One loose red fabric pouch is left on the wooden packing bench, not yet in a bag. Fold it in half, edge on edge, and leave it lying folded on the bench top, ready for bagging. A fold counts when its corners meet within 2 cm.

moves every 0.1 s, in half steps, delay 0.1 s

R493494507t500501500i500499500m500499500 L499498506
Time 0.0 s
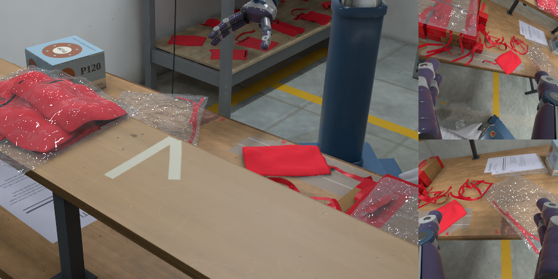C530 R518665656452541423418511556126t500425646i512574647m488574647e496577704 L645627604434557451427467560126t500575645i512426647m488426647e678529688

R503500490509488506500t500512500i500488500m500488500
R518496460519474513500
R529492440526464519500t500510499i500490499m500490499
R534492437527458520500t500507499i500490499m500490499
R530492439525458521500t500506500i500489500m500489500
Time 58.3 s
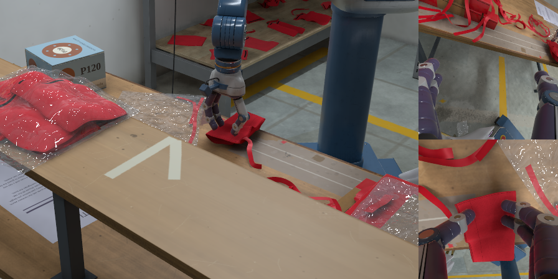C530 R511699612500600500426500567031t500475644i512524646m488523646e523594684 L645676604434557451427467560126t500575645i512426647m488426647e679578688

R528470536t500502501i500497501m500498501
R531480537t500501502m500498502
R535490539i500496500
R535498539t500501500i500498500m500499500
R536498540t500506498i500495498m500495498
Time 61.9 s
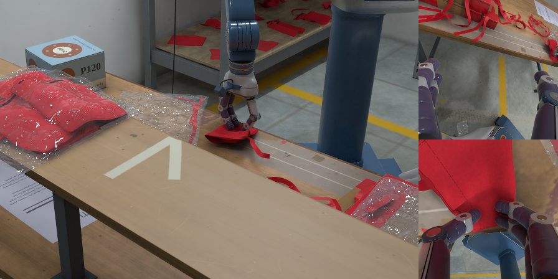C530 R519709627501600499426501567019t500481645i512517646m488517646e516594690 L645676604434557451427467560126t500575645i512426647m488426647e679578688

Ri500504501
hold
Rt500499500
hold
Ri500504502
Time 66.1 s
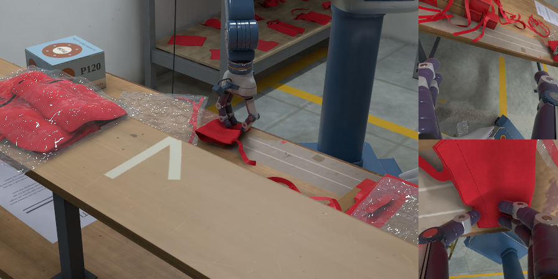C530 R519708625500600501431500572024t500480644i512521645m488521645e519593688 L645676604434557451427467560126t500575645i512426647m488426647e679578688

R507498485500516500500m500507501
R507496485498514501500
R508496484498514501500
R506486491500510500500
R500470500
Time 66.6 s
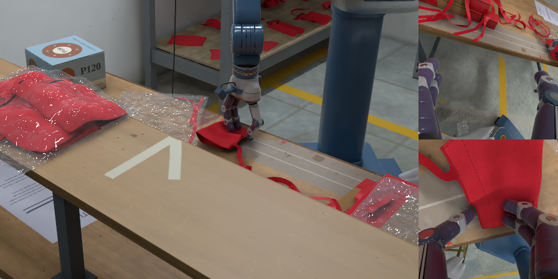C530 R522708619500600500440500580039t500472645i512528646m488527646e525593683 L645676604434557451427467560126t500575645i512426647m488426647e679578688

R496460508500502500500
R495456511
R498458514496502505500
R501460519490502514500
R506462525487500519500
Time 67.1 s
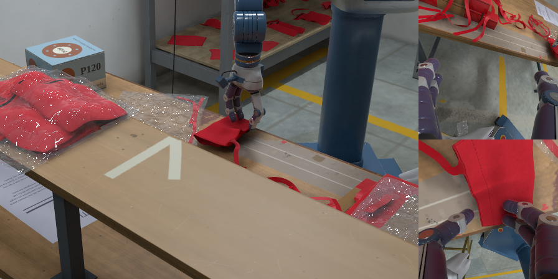C530 R522699619498600498442500581039t500471645i512528646m488527646e523587689 L645676604434557451427467560126t500575645i512426647m488426647e679578688

R507464527488500521500
R503472522490500514500
hold
hold
hold
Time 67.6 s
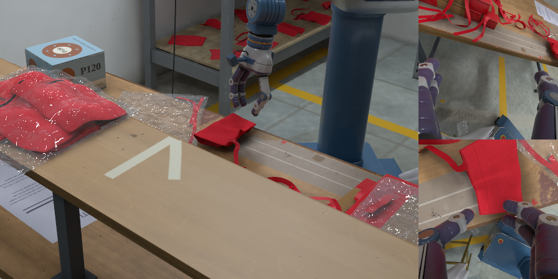C530 R523692622486598489441501581039t500471645i512528646m488527646e522582694 L645676604434557451427467560126t500575645i512426647m488426647e679578688

hold
hold
R492500516506498498500t500505500i500493500m500496500
R485504523509494496500i500490500
R481506526511492495500i500496500m500496500
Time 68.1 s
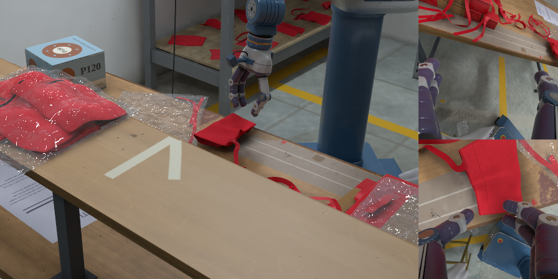C530 R523693623487599492440499580035t500474645i512525646m488526646e521583695 L645676604434557451427467560126t500575645i512426647m488426647e679578688

R481506526511492495500t500505500i500496500m500496500
R481504526512492496500i500497500m500496500
R483504524512492496500t500504500m500496500
R482504523513492494500t500501500i500499500m500499500
R482506523511492495500t500505498i500497499m500497499
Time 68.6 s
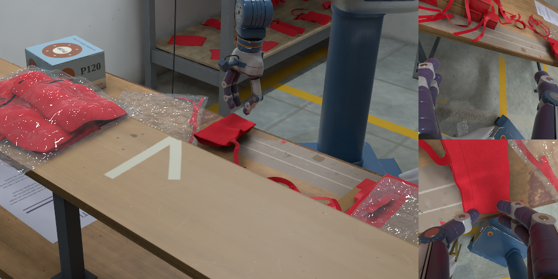C530 R519695627493600501434494575022t500480645i512518646m488520646e517587695 L645676604434557451427467560126t500575645i512426647m488426647e679578688

R487512519t500501500i500499500m500499500
R490520517503498500500t500505499i500496499m500496499
R492522513t500507498i500494499m500494499
R492524513t500500501i500500501m500499500
R492524516500502500500t500496501i500503501m500501501
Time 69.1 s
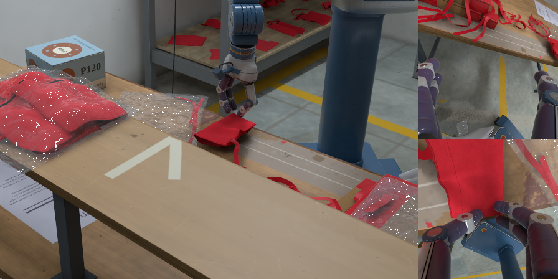C530 R517700629494600505431493572011t500486643i512514645m488516645e516590694 L645676604434557451427467560126t500575645i512426647m488426647e679578688

R490522517499502498500
R490522517t500497501
R490522517498500497500
R490522514497500495500m500501500
R490522514495500493500
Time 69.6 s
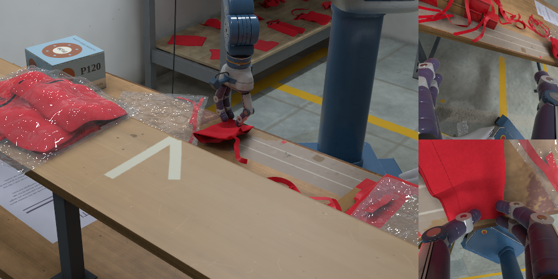C530 R515707631497600503431496572019t500481645i512517646m488517646e513594694 L645676604434557451427467560126t500575645i512426647m488426647e679578688

R494514512i500502501
hold
R498502511500502500500i500504502
Ri500505503
R497502512
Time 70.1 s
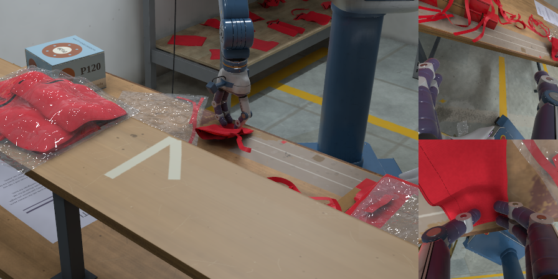C530 R515709631499600501431499573019t500481646i512515645m488518646e512595695 L645676604434557451427467560126t500575645i512426647m488426647e679578688

Ri500506503
hold
Ri500507503
Ri500508503
hold
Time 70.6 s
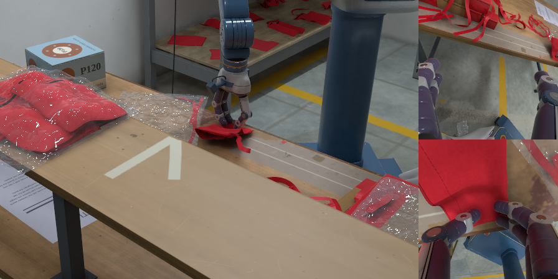C530 R515709631499600500431499573019t500481646i512515646m488518646e511595695 L645676604434557451427467560126t500575645i512426647m488426647e679578688

R497504512503500500500i500509504
R498504511505500504500
R498504511507500507500t500498500i500512504m500502501
R495504513t500497500i500512503m500502500
R493504517t500493500i500517502m500506500
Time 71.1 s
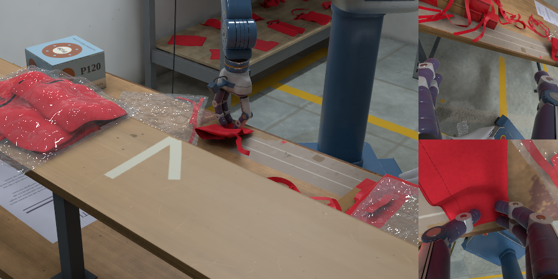C530 R515709631495600503431494572020t500481645i512517647m488519647e514594692 L646676604434557451427467560126t500575645i512426647m488426647e679578688

R491504519t500492500i500517502
R491504519500502497500t500492500i500517502
R493504515498500494500t500492501i500515502
R495504513497500495500i500515502
R495504513498502497500t500493502
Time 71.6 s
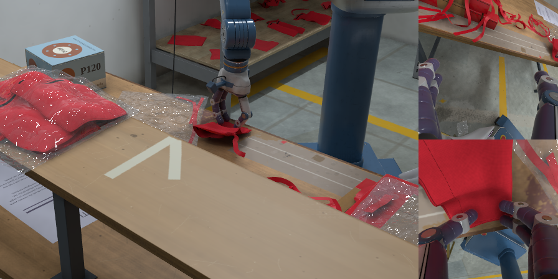C530 R514709632497600502431496572030t500477644i512523646m488523646e511595695 L646676604434557451427467560126t500575645i512426647m488426647e679578688

R495506513t500493502i500515503
Rt500497501i500507502m500499500
Rt500504499i500499500m500496499
R497506512502500499500t500508498i500495499m500493498
Rt500509498i500494499m500493498
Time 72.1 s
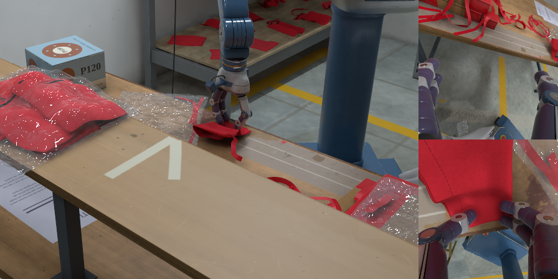C530 R514709632497600501431498573028t500477644i512522645m488522646e511595695 L646676604434557451427467560126t500575645i512426647m488426647e679578688

Rt500506499i500496500m500495499
Rt500501500i500498501m500499500
Rt500499501i500499502m500501501
Rt500498501i500500502
Rt500497501m500502501
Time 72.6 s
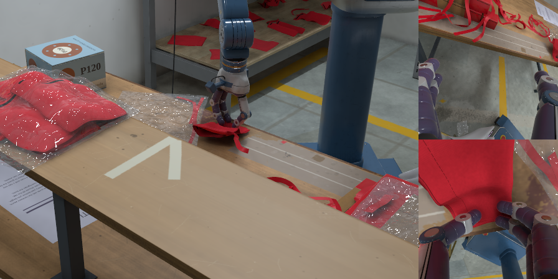C530 R514709632497600501431498572020t500481644i512519645m488518645e511595695 L645675605434557451427467560126t500575645i512426647m488426647e679578688

Rt500498501i500501501
R500504507t500498501
R509504499502496499500t500498501m500502501
R516504488502494499500t500497501i500502501
R521504485500494500500
R520504483499494498500
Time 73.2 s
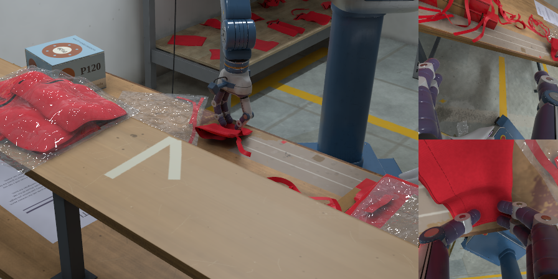C530 R516709629497600501429497571022t500481644i512520645m488519646e516594691 L645675605434557451427467560126t500575645i512426647m488426647e679578688

R520504483499492498500
R520504483499492498500
R523504484502492499500
R520500486502494499500
R511486495
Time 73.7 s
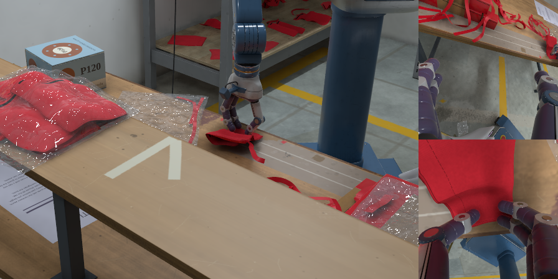C530 R522709623497600501424497565023t500480644i512521645m488520646e524593684 L645675605434557451427467560126t500575645i512426647m488426647e679578688

R501470502i500500501
R496460508
R497462510503500505500t500501500i500498500m500499500
R499466506512500516500t500505499i500496499m500496499
R501472502519502523500t500509497i500493498m500493498
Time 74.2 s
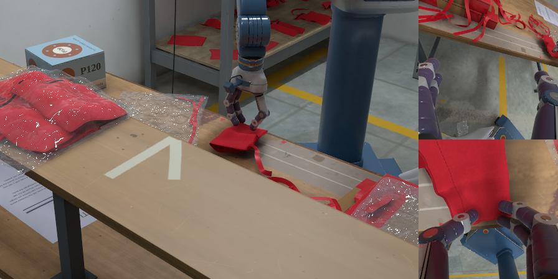C530 R523702622496600503424495564024t500479645i512520646m488519646e527589685 L645675604434557451427467560126t500575645i512426647m488426647e679578688

R501476502522502524500t500500501i500500501m500499501
R501480504520500520500t500499501i500501501m500501501
Rt500502500i500499500m500498500
R499494508t500499500i500501500m500499500
Rt500503499i500497499m500497499
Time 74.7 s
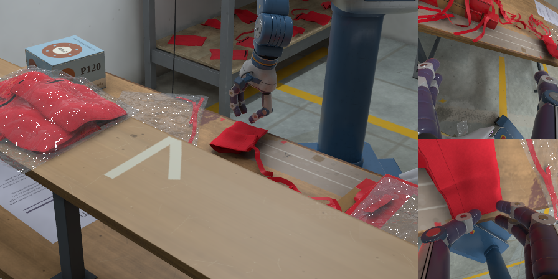C530 R523698622480597516426474562016t500483644i512518646m488516646e536588679 L645676604434557451427467560126t500575645i512426647m488426647e679578688

Rt500498501i500501501m500501500
Rt500503500i500498500m500498500
R496498505t500506498i500496499m500495499
Rt500499501i500499501m500502501
R495498506m500503501
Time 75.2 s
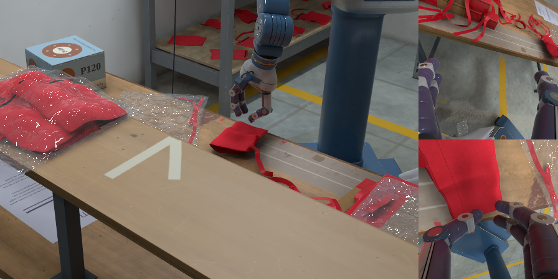C530 R523698622480597516426475562010t500487644i512515645m488513646e536588679 L645676604434557451427467560126t500575645i512426647m488426647e679578688

hold
hold
R502504503493494490500
R506510501486488480500
R504514502484488477500
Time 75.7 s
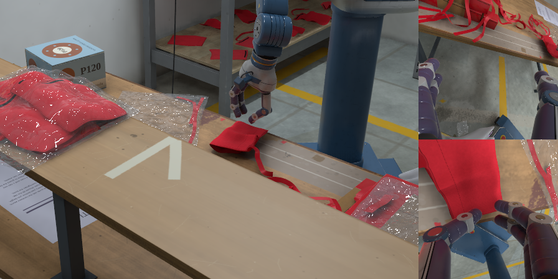C530 R524699621485598513423480561017t500482645i512517647m488516647e533588681 L645676604434557451427467560126t500575645i512426647m488426647e679578688

R502516506485490479500
R499520508488494487500
R493522510493498493500
R490524514498500497500
R489526515498500497500
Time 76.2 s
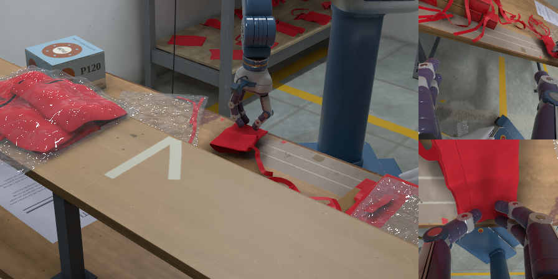C530 R525704621497600502418497557017t500482645i512516647m488516647e526591684 L645676604434557451427467560126t500575645i512426647m488426647e679578688

R492526513
R494524512
R497514510
Ri500501500
hold
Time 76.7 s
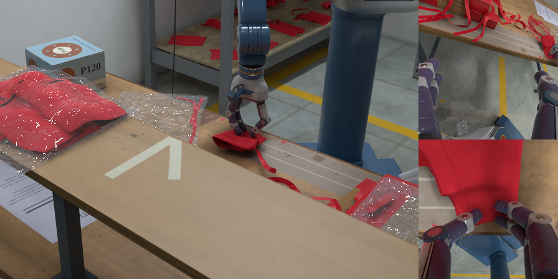C530 R524709622499600500418499557016t500483645i512516647m488516647e525593683 L646675605434557451427467560126t500575645i512426647m488426647e679578688

hold
hold
R489508515502500499500
R482508520
R477508523t500499501m500501500
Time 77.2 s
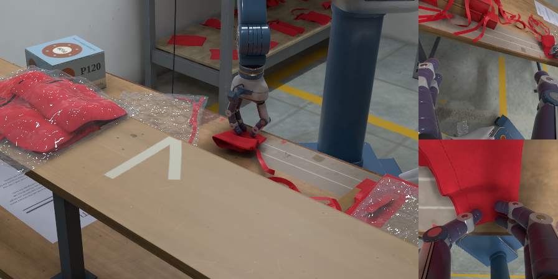C530 R523709622500600500417500556016t500483645i512516646m488516646e523593685 L646676604434557451427467560126t500575645i512426647m488426647e679578688

R476508525i500502501
R476508525
R477508526503502500500
R477508526t500500501m500501501
R479508525i500503501
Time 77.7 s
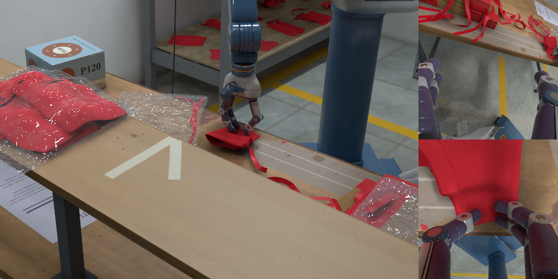C530 R519709626500600499418501557017t500482645i512515646m488516646e517594689 L646676604434557451427467560126t500575645i512426647m488426647e679578688

R483508522
hold
hold
Ri500503502
R494506512
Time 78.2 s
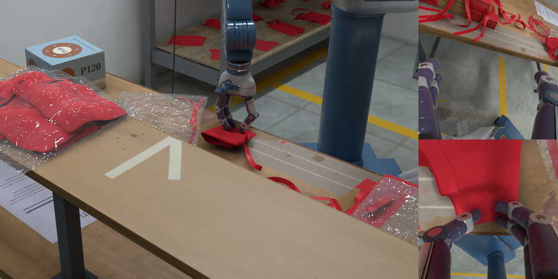C530 R517709627500600499418501557017t500482646i512516646m488516647e516594691 L646676604434557451427467560126t500575645i512426647m488426647e679578688

R495494511505502504500i500503502
R497480510507502507500i500504501m500502500
R499468508507502510500m500501500
R498462511507502510500i500501500m500500499
R491472519511502512500t500500499i500499499
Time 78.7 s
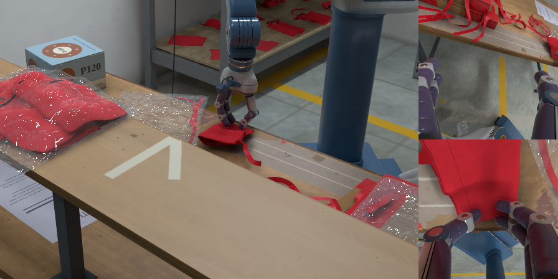C530 R517704627495600504418494557019t500482646i512519648m488517647e518591690 L645676604434557451427467560126t500575645i512426647m488426647e679578688

R485488523512502513500i500498499m500499500
R486504522510502510500i500498499
R490512517
R492516513500500500500
R492516513498500497500
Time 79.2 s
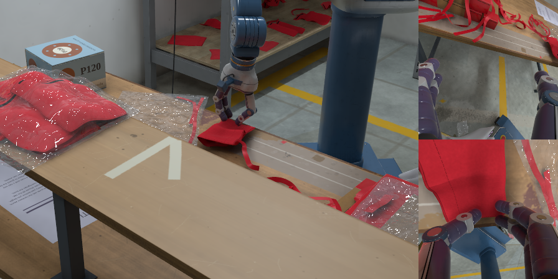C530 R515706630489599510419486557018t500482645i512517647m488517647e520592688 L645676604434557451427467560126t500575645i512426647m488426647e679578688

R494516512497500495500
R495516511494500495500
R495518511490502490500
R494516512488502487500
R495514513492500489500t500499501
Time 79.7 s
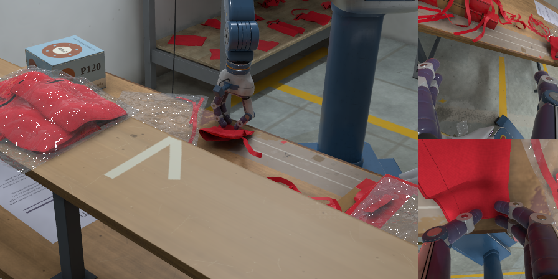C530 R515709630496600502419496558016t500483645i512516645m488516647e514595692 L646675605434557451427467560126t500575645i512426647m488426647e679578688

Ri500501502
R497514510
Ri500502503
Rt500499501
Ri500502503m500501500
